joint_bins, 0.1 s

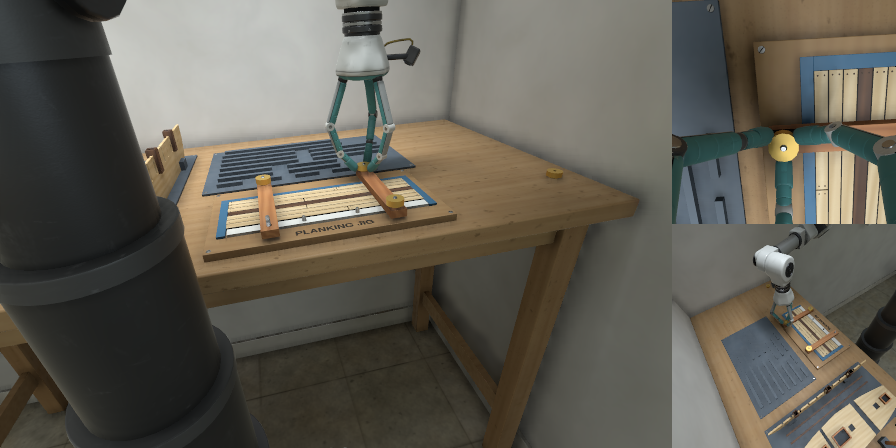R joints 18 45 -36 108 -134 94 56, 390 -212 862, 0 0 -100, -95 31 0, 20, tips 0 -17 199, 14 8 199, -14 8 199. Torso joints 527. Base. Camera -201 -196 1070, 87 6 -49, 4 -100 -6

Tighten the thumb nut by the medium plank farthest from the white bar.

125 125 133 129 125 131 149 7 128 129 128 127 127 128 129 127 128 128 128 128 128
